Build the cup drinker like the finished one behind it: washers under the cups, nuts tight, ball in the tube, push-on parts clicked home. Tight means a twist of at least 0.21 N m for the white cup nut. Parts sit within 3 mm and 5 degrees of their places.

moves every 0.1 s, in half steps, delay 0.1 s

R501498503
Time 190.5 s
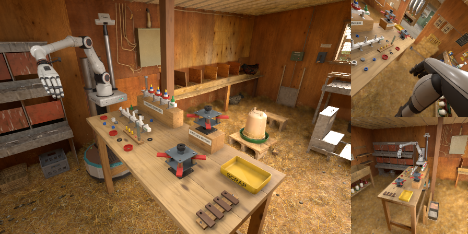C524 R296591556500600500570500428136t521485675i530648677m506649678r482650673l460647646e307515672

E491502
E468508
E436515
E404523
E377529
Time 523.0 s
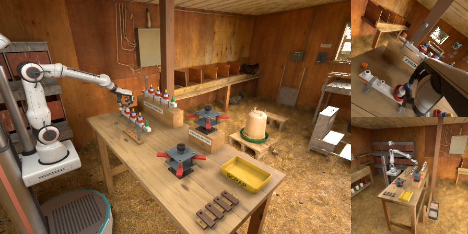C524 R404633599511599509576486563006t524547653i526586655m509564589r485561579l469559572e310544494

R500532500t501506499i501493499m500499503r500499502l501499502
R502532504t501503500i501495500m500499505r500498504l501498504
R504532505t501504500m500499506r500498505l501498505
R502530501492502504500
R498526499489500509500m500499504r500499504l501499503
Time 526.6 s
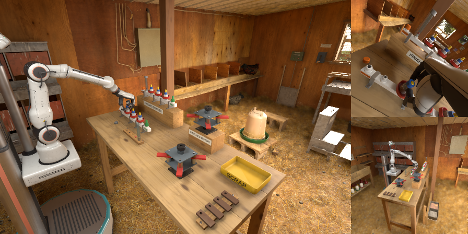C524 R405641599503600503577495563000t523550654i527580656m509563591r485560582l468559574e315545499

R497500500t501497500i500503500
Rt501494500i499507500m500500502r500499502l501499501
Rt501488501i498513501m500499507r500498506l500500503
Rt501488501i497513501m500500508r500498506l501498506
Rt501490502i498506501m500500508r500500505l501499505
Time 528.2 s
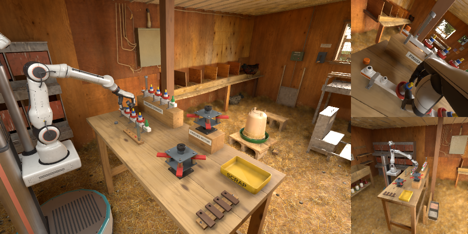C524 R404639600504600503577495563011t524543654i525589656m509562604r486557593l470555584e314545499

R500498497t500497500i501495500
Rt500497500i501494500
Ri501495500
Rt500502500i500499499
Rt501508498i501495497m500500498r500500498l500500498
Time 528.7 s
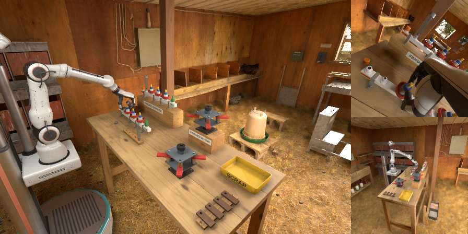C524 R404639600504600503577495563010t524541655i526584657m509562605r486557594l470555585e314545499

Rt501513495i501490494m500499495r500500496l501500496
Rt501511496r500500496l501501496
Ri502490496m500500495r500500496l501501496
Rm500500495r500500496l501501496
Rt501510497i502490496m500500496r500501496
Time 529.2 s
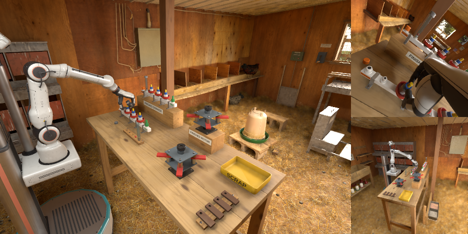C524 R404639599503600503577495563005t524545654i526582656m509561599r486557589l470557579e314545499

Rm500500496r500501496l500501497
Rt501513495i502487493m500500496r500501496l500501497
R498496499t502514494i503486493m500500496r500501496l500501497
R498494499t502515494m500501497r500501496l500501497
Rt502517493i503484492m500501497r499501497
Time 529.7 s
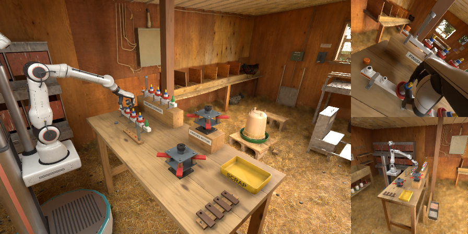C524 R404639599503600503577495563005t524546654i527582656m509561592r486558582l470558574e314545499

Rt503518492i502482490m500502498r499502498l500501498
Rt503519492i502481490m500502498
Rr500502499
hold
hold
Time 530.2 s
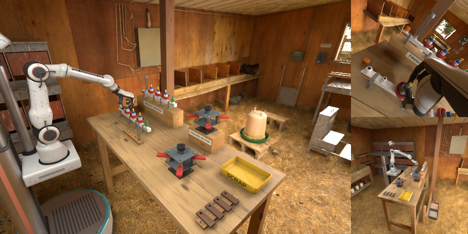C524 R404638599503600503577495563006t524546655i528582657m509564589r486560579l469559572e314545499

R498494499
R498492499
hold
hold
hold
R498504499t505527486i503474483m500500501l500500501
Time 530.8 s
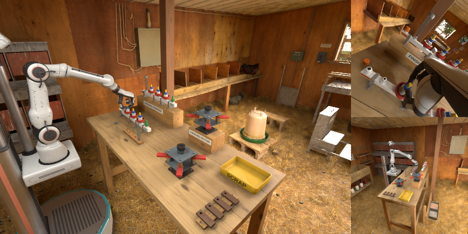C524 R404638599503600503577495563006t524546655i528582657m509564589r486561579l469559572e314545499

R498510499t506532482i505470479
R498516499t506534481i505468478
R500520500m500500499l501500500
R500526497
R498532499
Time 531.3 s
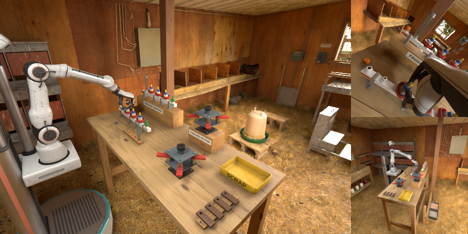C524 R404639600504600504577495563006t524546655i526582657m509564590r486561579l468559572e315545499

R500538500
R500544500
hold
Rt505535482i507469481
R498540499
